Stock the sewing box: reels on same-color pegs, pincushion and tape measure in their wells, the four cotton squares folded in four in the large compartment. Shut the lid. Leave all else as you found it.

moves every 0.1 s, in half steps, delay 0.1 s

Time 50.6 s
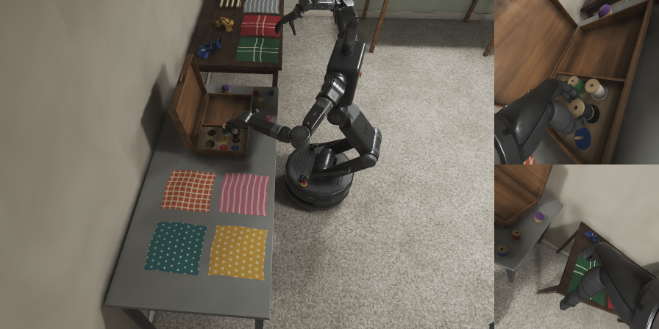C552 R559805759500600500401500517096t515488623i521606624m504606625r487607622l472604602e652777787 L478864593500600500570500429029t515477624i524431625m506434625r490457556l478458551e562815538

L500508500
L500510500
L502510500
L502508502
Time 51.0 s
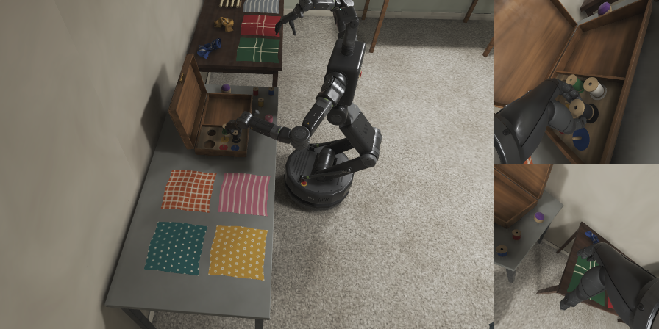C552 R559805759500600500401500517096t515488623i521606624m504606625r487607622l472604602e652777787 L478866593500600500570500429029t515477624i524431625m506434625r490457556l478458551e562816538

L502508502
L500508500
L500510500
L500510500
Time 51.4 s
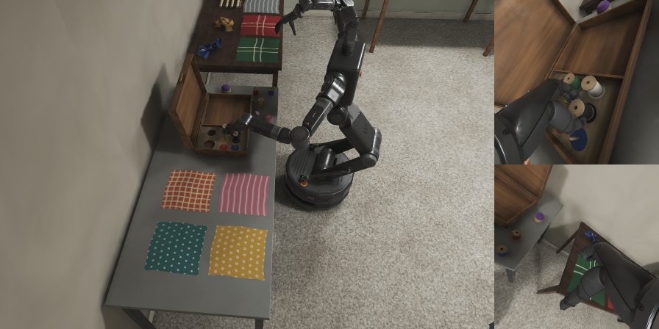C552 R559805759500600500401500517096t515488623i521606624m504606625r487607622l472604602e652777787 L478868593500600500570500429029t515477624i524431625m506434625r490457556l478458551e562816539

L500508502
L500504500
Lt503478494i497514496m501507498
Lt504476494m501508498
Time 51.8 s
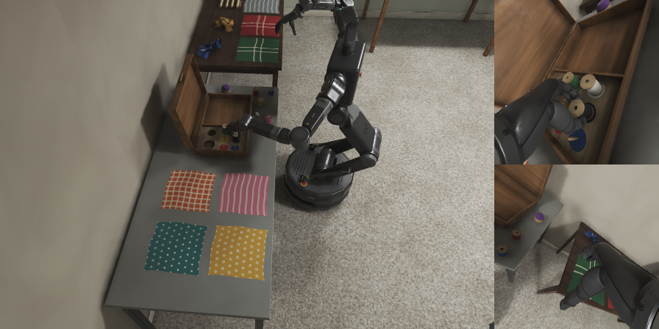C552 R559805759500600500401500517096t515488623i521606624m504606625r487607622l472604602e652777787 L478869593500600500570500429029t515477624i522432625m507434625r490457556l478458551e562817539

hold
Lt503476493
L500498500500500500500i499514496
hold
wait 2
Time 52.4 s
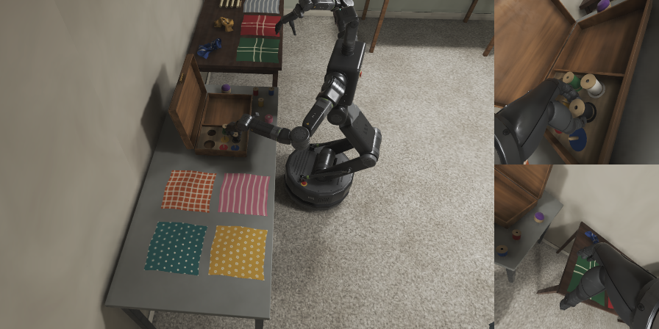C552 R559805759500600500401500517096t515488623i521606624m504606625r487607622l472604602e652777787 L478869593500600500570500429029t515476624i523431625m507434626r490457556l478458551e562817539

Lt501485496i499509497m499505498
Lt500496500i500502500m500501500
L500500502t500501500i500499500m500499500
Lt500501500i500499500m500498500
Lt500501500i500498500m500498500
Lt500502500i500497500m500497500
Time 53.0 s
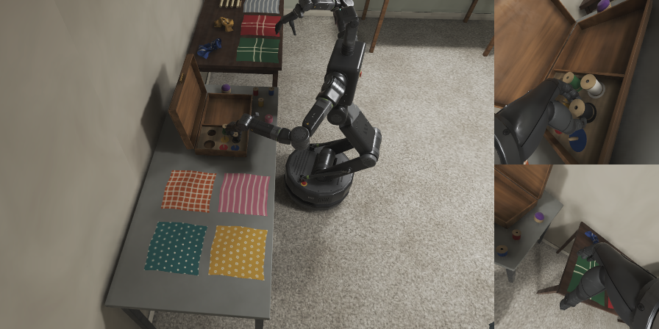C552 R559805759500600500401500517096t515488623i521606624m504606625r487607622l472604602e652777787 L478869593500600500570500429033t515479625i523429625m507432626r490457556l478458551e562817539

Lt500506500i500493500m500491500r500501502l500501501
Lt500510500i500489500m500487500r501503503l501502505
Lt500507500i500493500r500502506l500501503
Lr500501504l501502505
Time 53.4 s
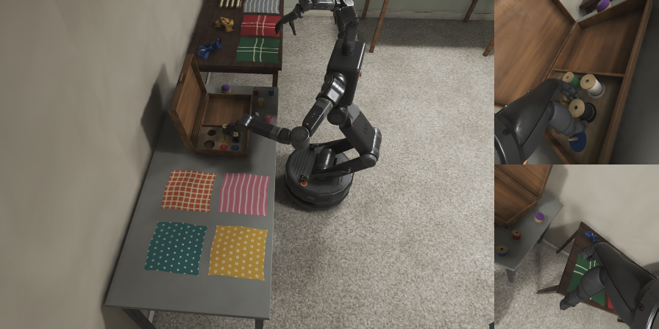C552 R559805759500600500401500517096t515488623i521606624m504606625r487607622l472604602e652777787 L478869593500600500570500429053t515487625i523419625m507420626r490460559l478460554e562817539

Li501499500l501501504
Lr500500502
Lr500500502
Lr500500502l500500502
Lr500500502
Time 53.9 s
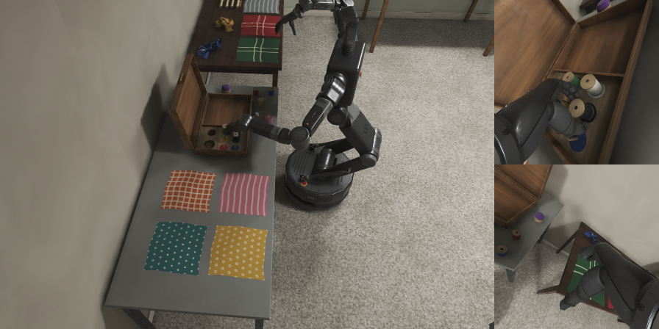C552 R559805759500600500401500517096t515488623i521606624m504606625r487607622l472604602e652777787 L478869593500600500570500429055t515488625i524419625m507418626r490460565l478461560e562817539

Lr500500502
Lr500500502
hold
L502494500
L502486500
L502470502
L502452502
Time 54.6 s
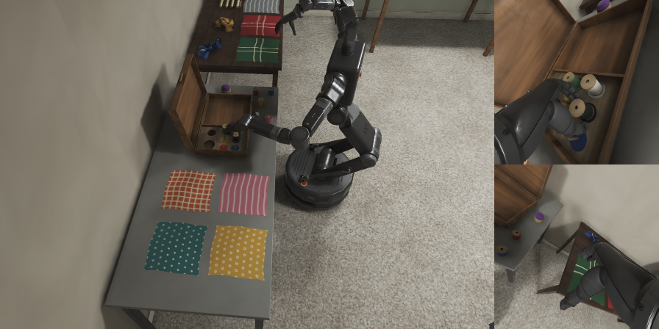C552 R559805759500600500401500517096t515488623i521606624m504606625r487607622l472604602e652777787 L478867593500600500570500429055t515488625i524419625m507418626r490460566l478461560e562816538

L505436508
L509430515500500498500
L520444536
L527468556
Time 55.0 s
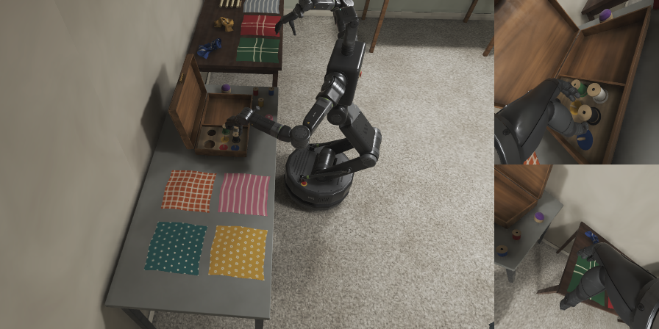C552 R559805759500600500401500517096t515488623i521606624m504606625r487607622l472604602e652777787 L479855595500600500570500429055t515488625i524419625m507418626r490460566l478461560e561813538

L535490569
L537498573
L537500573
L537500573
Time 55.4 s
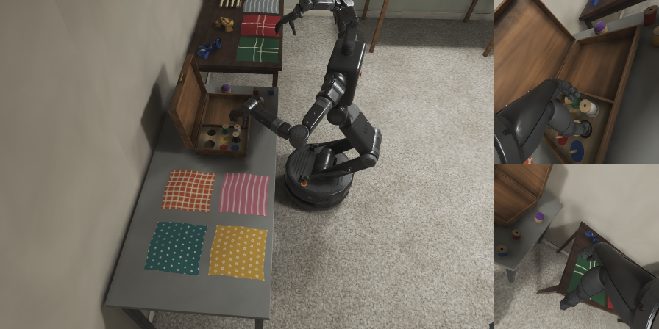C552 R559805759500600500401500517096t515488623i521606624m504606625r487607622l472604602e652777787 L486853609500600500570500429055t515488625i524419625m507418626r490460566l478461560e559815540

L537500571
L537500571
L537500571
L537500573
